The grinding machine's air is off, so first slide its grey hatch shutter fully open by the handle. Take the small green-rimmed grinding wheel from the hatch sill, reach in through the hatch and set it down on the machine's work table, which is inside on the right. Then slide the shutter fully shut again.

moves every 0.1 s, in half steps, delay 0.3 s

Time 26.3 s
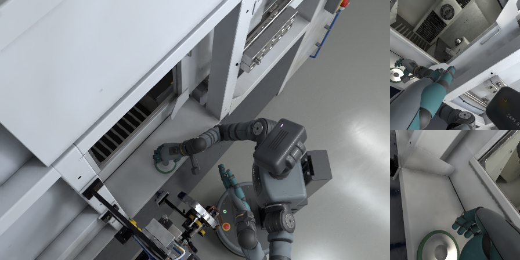C569 R479930380482598507402483490067t515506625i521588626m504586626r488585622l473589609e540935415 L554844339556515581582480447030t555396574i526357597m505347602r483355598l460377585e578871240

Rt501481491i500516490m500517490r500517491l500515489
Rt502481488i500516489m500520487r500515490l498516487
Rt498485488i500516487m500512491r500515489l497517484
Rt498490491i500509492m500508494
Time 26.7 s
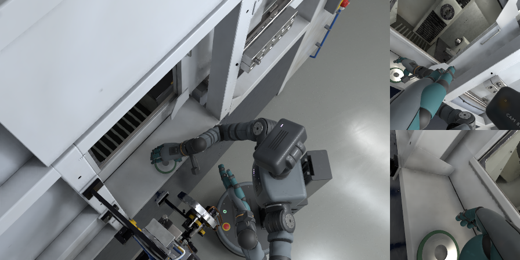C569 R479930380482598507402483490096t515485621i521610622m504608624r488611619l473605602e540935415 L554844339556515581582480447030t555396574i526357597m505347602r483355598l460377585e578871240

Ri500505495m500505495r500506495
Rt500498498m500504497
R501506503t501505505i500496504m500496504r500494504l501496505
R501532504499496497500m500496504r500494505
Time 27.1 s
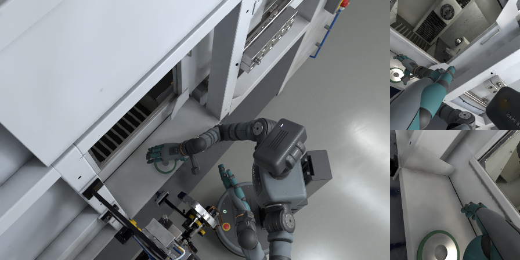C569 R479930380482598507402483490096t515465608i521628609m504626611r488629607l470623586e540935415 L554844339556515581582480447030t555396574i526357597m505347602r483355598l460377585e578871240

R500554506499494497500m500495504l502495505
R497552508t500504502i500494504m500495504r500495504l501495505
R496540507t500503502i500494504m500495504r500495504l501496504
R496528505i500495504m500495504r500495504
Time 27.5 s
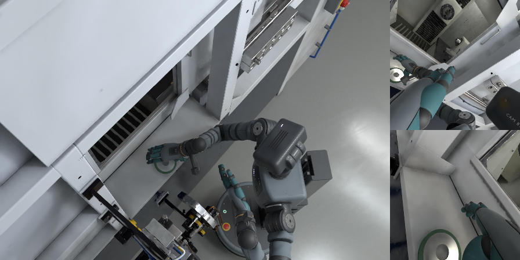C569 R479933380483598507402483489096t515467610i521626610m504626612r488626608l470621588e542936416 L554844339556515581582480447030t555396574i526357597m505347602r483355598l460377585e578871240

R499518504t500502502i500496503m500495504r500495504l500496503
Rt500502501i500496503m500495503r500495504l500495504
Rt500503501i500495503m500495503r500494504l500496504
Rt500504502i500496503m500495503r500494504l500496504
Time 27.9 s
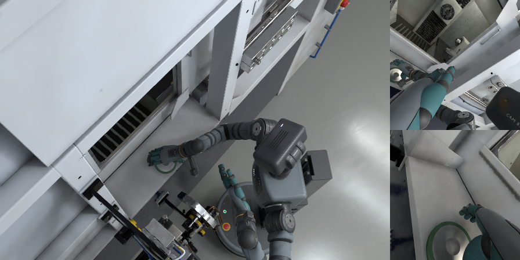C569 R478943381483598506402484487096t515471613i521620615m504620617r488621613l472617593e548940419 L555844339556515581582480447030t555396574i526357597m505347602r483355598l460377585e578871240

Rt500504503i500496503m500495503r500493503l500494504
R502500501t500504503i500496503m500495503r500494503l500496503
Rt500505503i500495503m500495503r500494503l500494504
Rt500505503i500494504m500496503l500495503
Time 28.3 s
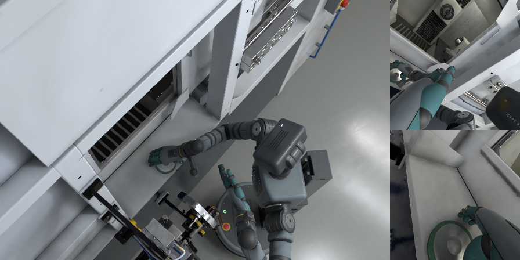C569 R478944382483598506402484487096t515475615i521615619m504614620r488614618l472612597e548940419 L555844339556515581582480447030t555396574i526357597m505347602r483355598l460377585e578871240

Rt500504502i500494503m500495502r500495501
Rt500506503i500494502m500494501r500495500l500496502
Rt500506503i500495502m500493501l500496502
R503502503501500498500r499496500l500495502
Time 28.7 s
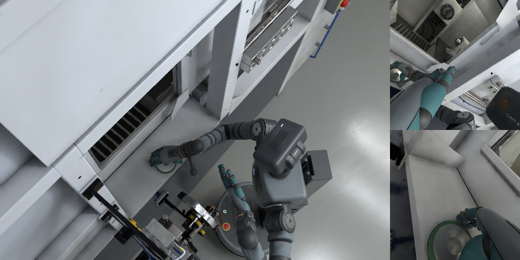C569 R478943381483598506402484487096t515480619i521610622m504610624r488607622l472603603e548940419 L555844339556515581582480447030t555396574i526357597m505347602r483355598l460377585e578871240

Rt500505502i500497501m500496501r499495500l500495502
Rt500505502i500494501l500495502
Ri500499500r500495500l500494501
R502500501i500502500r500495500l500495500
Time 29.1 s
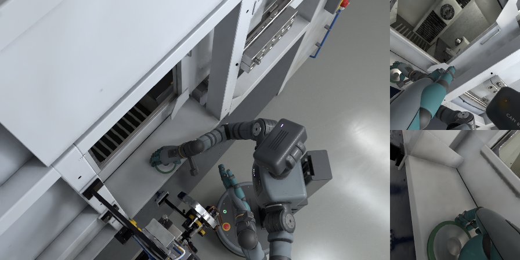C569 R478943381482598506402483487096t515486622i521604625m504607625r488602622l473596607e548940419 L555844339556515581582480447030t555396574i526357597m505347602r483355598l460377585e578871240

R502498501t500505501i500497501m500500501r500502500l499510496
Rt500515503i500490502m500497500
Rt500525504i500485503m500495501
Rt500526503i499485502m500494500r501499500
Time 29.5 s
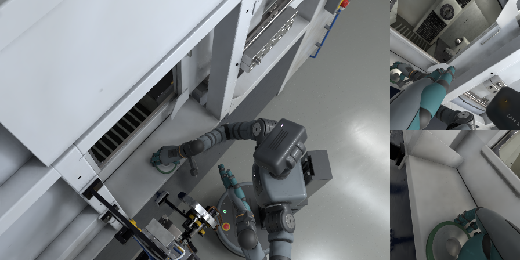C569 R478943381483598507402484487096t515489623i521602625m504606625r487596622l473586610e548940419 L555844339556515581582480447030t555396574i526357597m505347602r483355598l460377585e578871240

Rt501528503i499481501m500491501r501497500l500499500
R501500503t501526503i499479501l500497501
Rr500496500
R504498501
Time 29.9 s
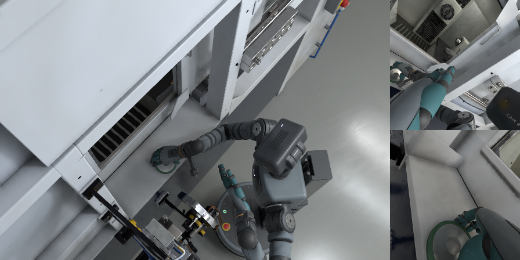C569 R478943381483598507402484487094t515494625i522601625m504604625r487599622l472599605e548940419 L555844339556515581582480447030t555396574i526357597m505347602r483355598l460377585e578871240

R504490501
R504480499
R508466496
R508456494i499482502m500495501r500497500
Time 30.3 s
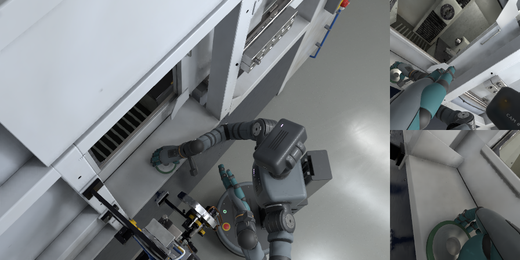C569 R478943381484598507402485487093t515493624i521599625m504602625r488596621l472596606e548940419 L554844339556515581582480447030t555396574i526357597m505347602r483355598l460377585e578871240

R508446494
R510450495
R507470498
hold
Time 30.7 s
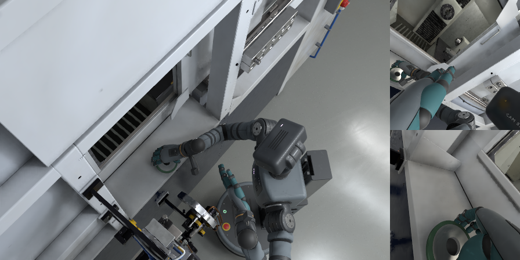C569 R479937381483598507402484487093t515492624i521599625m504601625r487595621l472596606e544938417 L554844339556515581582480447030t555396574i526357597m505347602r483355598l460377585e578871240

hold
hold
R502494501 L504494501
R502482501e498484499 L504484501e497484501
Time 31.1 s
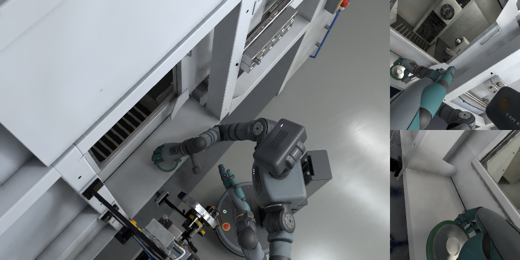C569 R480930380483598507402484487093t515493624i521599625m504602626r487595621l472596606e539935415 L554844339556515581582480447030t555396574i526357597m505347602r483355598l460377585e578871240

R502468501e502468501 L503470503e498468499
R504456501e500458500 L503458503e498456499
R504448501e494454498 L504450501e495452502
R502448501e492454497 L502450501e495454502
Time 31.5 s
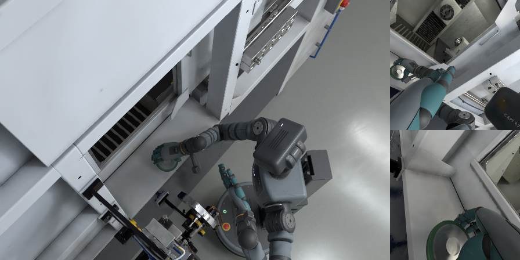C569 R480927380483598506402484487093t515493624i521599625m504602626r487595621l472596606e539934415 L555841339556515581582480447030t555396574i526357597m505347602r483355598l460377585e578869240

R501456503e496458499 L501456503e497458501
R501460503e498460499 L501460503e497460501
R502460501e500460500 L504460501e498460499
R502456501e500458500 L504458501e498458499
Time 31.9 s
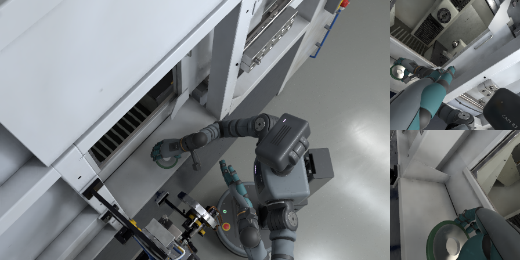C569 R480917380483598507402484487093t515493624i521599625m504602626r487595621l472596606e538924415 L554831339556515581582480447030t555396574i526357597m505347602r483355598l460377585e578859240

R504456501e500458500 L504458501e498458499
R504456501e498458499 L503458503e497458501
R502460501t502527503i499480502m500495500r501498501e500460500 L503460503e497460501
R501462503e502460501 L502462501e500460500
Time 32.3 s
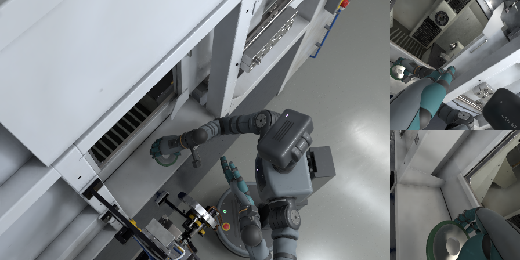C569 R480908380483598507402484487093t515493624i521599625m504602626r487595621l472596606e538915415 L555821339556515581582480447030t555396574i526357597m505347602r483355598l460377585e578850240

R503468503e508464503 L502470501e503464499
R504480501e508478503 L504484501e503476499
hold
Rt499527503r500499500
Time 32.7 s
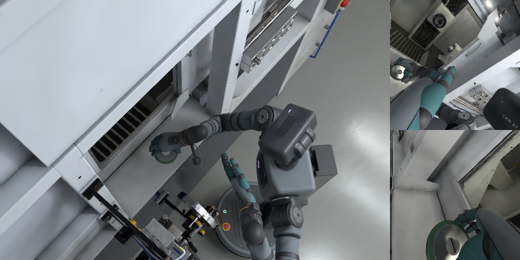C569 R480899380483598507402484487093t517493625i521599625m504601626r488595622l472596606e539906415 L554813339556515581582480447030t555396574i526357597m505347602r483355598l460377585e578841240

R501498503 L501498503
hold
hold
R499498516495510513500
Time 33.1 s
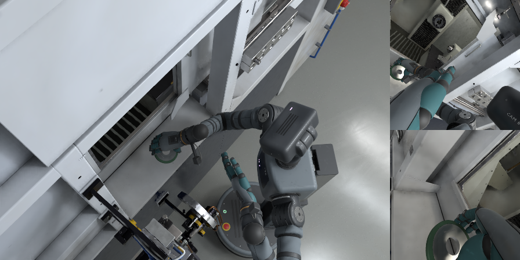C569 R480898380483598507402484487093t516493625i521599625m504601626r488595622l472596606e540903415 L554812339556515581582480447030t555396574i526357597m505347602r483355598l460377585e578839240

R493500532491518526500
R494498536490522528500
R495494534491526526500
R496488530493528525500
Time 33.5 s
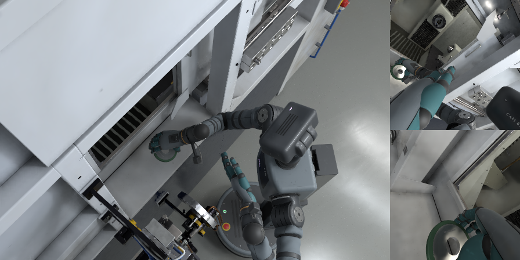C569 R479898382477597505403477493093t516493625i521599625m504602626r487595622l472596606e541904416 L554812339556515581582480447030t555396574i526357597m505347602r483355598l460377585e578839240

R499480527494528523500
R499474527495530521500
R498470529495532520500
R497466533494534517500
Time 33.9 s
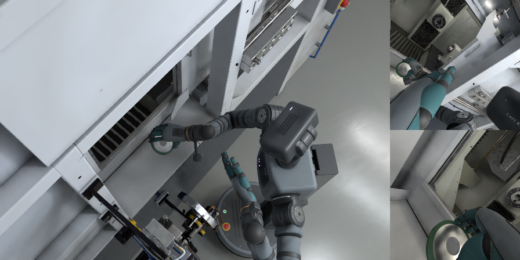C569 R477896389459591506410459513093t516493625i521599625m504602626r487595622l472596606e550909419 L554812339556515581582480447030t555396574i526357597m505347602r483355598l460377585e578839240

R493464538495534515500
R489464543494534513500
R489464549492534512500
R486466554492534512500t499526503i499479502r501498500
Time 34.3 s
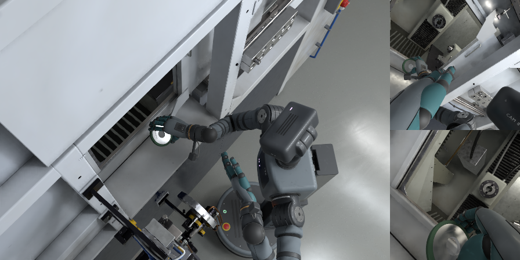C569 R475889396449585514423448536093t516493624i521599625m504602626r487595622l472596606e550910417 L554812339556515581582480447030t555396574i526357597m505347602r483355598l460377585e578839240

R484468560490534509500
R482470564489534507500
R481472567489536507500
R480478571488536504500e469480481
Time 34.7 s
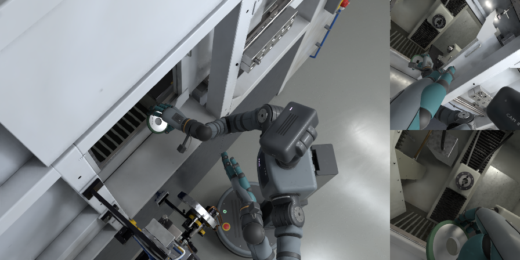C569 R472882407446581522440445557093t515493624i521599625m504602626r488595622l472596606e545908414 L554812339556515581582480447030t555396574i526357597m505347602r483355598l460377585e578839240

R479486573485534499500
R481494574484534497500
R482500576484534497500e469472491
R483508574483532494500e471472486
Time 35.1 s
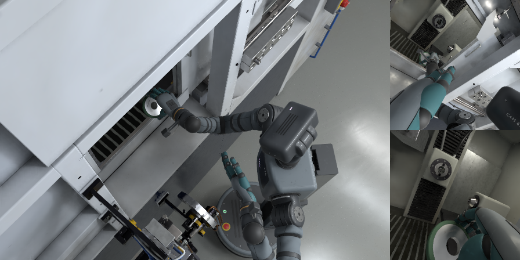C569 R467877423451582528460449576093t515492624i521599625m504601626r488595622l472596606e538903411 L554812339556515581582480447030t555396574i526357597m505347602r483355598l460377585e578839240

R483516568482530490500e470468490
R485522562483530488500
R488526559483530488500
R494530559481528487500t501526503r500498500
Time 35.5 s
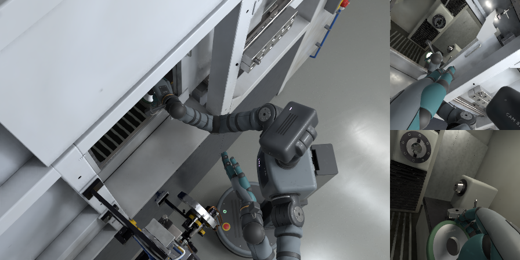C569 R463878439462588528479462590093t515492624i521599625m504601626r488595622l472596606e532897409 L554812339556515581582480447030t555396574i526357597m505347602r483355598l460377585e578839240

R499534557479526487500
R506538555479526487500
R511540553480526485500
R516546546479526487500
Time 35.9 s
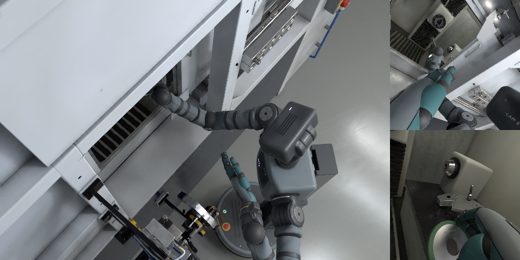C569 R461885452477595521497477597093t515492624i521599625m504601626r488595622l472596606e526889410 L554812339556515581582480447030t555396574i526357597m505347602r483355598l460377585e578839240

R516548539483524488500
R512546525487520489500
R508542513488516492500
R506532506492510493500
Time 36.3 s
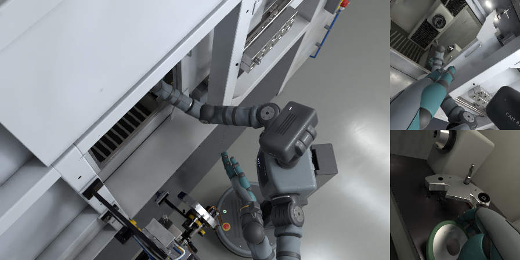C569 R464896462491599508515493599093t515492624i521599625m504601625r487595622l472596606e522882414 L554812339556515581582480447030t555396574i526357597m505347602r483355598l460377585e578839240

R505520504495506496500t502526503r500497500
R505512504497504497500
R506508502
R504502499500502500500r500499500
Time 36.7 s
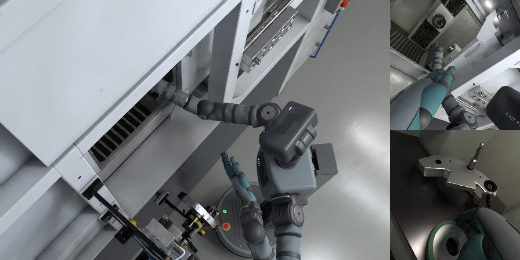C569 R465905466498600501525499597093t515492624i521599625m504601625r487595622l472596606e521877416 L554812339556515581582480447030t555396574i526357597m505347602r483355598l460377585e578839240

hold
hold
Rt500519503i499484502m500497500l501499501
R504500499t500506501i500495501m500499500r500499500l500500501
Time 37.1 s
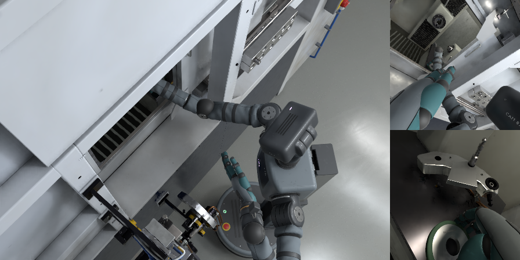C569 R465906466499600501527500596093t516492624i521599625m504601625r487595621l472596606e520875417 L554812339556515581582480447030t555396574i526357597m505347602r483355598l460377585e578839240

R504498499t500499500i500501500m500501500r500501500l500501500
R504494499t500499500i500501500l500502499
R503480499t500499500i500502500m500502500r500503500
R498464495501500503500t500499500i500502500m500503500r500503500l500503498
R481450481509498511500t500495498i500506499m500506499r500507500l500506497
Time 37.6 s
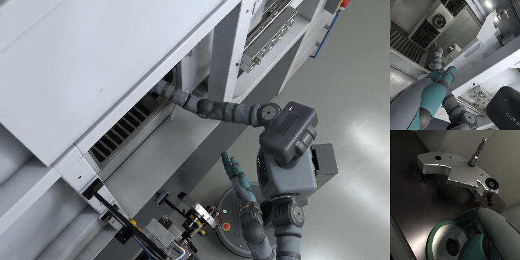C569 R465906466499600500527500596095t516490624i521600625m504601625r487595621l472595607e520875417 L554812339556515581582480447030t555396574i526357597m505347602r483355598l460377585e578839240

R464440469517494523500t499489495i500512495m500511496r500517496l500507496
R464438462521494531500t499486493i500511494m500511494r500521492l499519488
R475442462521496531500t501484490i500515490m500517489r501520490l499520485
R486442459519494530500t502484487i500517487m500515488r501516489l497521482
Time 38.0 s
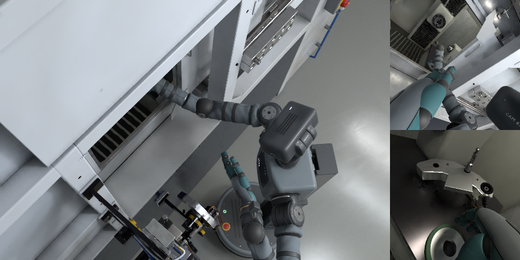C569 R463899464495600503526498596096t516488623i521604625m504605625r487599621l473597606e519873416 L554812339556515581582480447030t555396574i526357597m505347602r483355598l460377585e578839240

R495442458519494530500t501488490i500515488
R502440456521496531500t497494494i500509492m500508494r500507494
R506440453521494531500t498498497r500504496l499504495
R511442451519494530500
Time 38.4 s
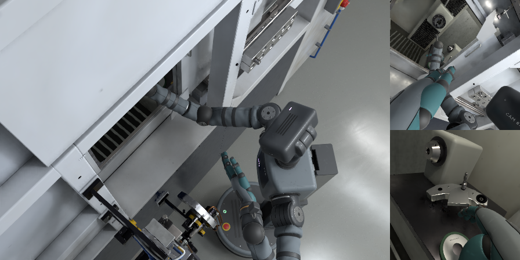C569 R455886456473595518523488597096t517470613i521621615m504623614r488623611l472618592e520878409 L554812339556515581582480447030t555396574i526357597m505347602r483355598l460377585e578839240

R515444450519496530500
R518446447519496530500
R520446448519494530500
R523446446519494530500e512520489
